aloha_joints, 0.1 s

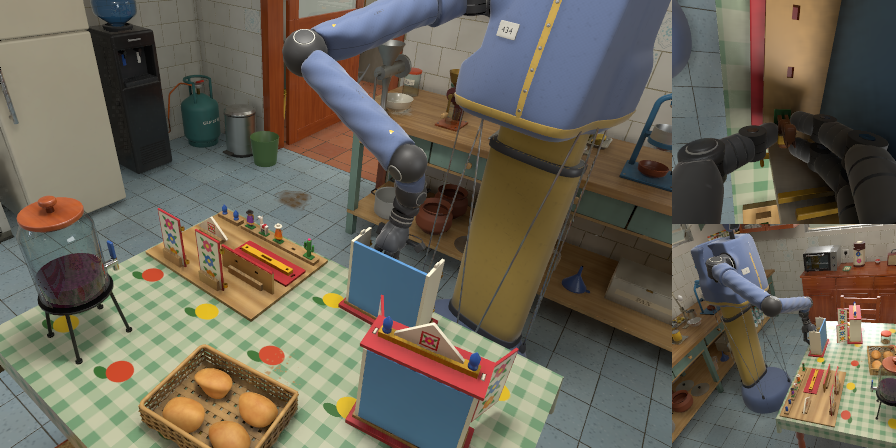R joints 75 16 -112 105 -70 -35 165, 627 15 79, 24 -5 -97, 95 24 22, 9, tips 0 -16 176, 15 16 178, -15 16 177. Torso joints 900. Base. Camera 1374 647 880, -57 -62 -55, -76 65 6
[1.311, 0.288, -1.962, 1.835, -1.229, -0.606, 2.882, 0.06, 0.000, -0.016, 0.176, 0.015, 0.016, 0.178, -0.015, 0.016, 0.177, 0.900, 0.000, 0.000, 0.000]

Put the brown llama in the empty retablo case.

[1.309, 0.290, -1.962, 1.830, -1.224, -0.614, 2.881, 0.00, 0.000, -0.006, 0.172, 0.015, 0.007, 0.175, -0.015, 0.009, 0.175, 0.900, 0.000, 0.000, 0.000]
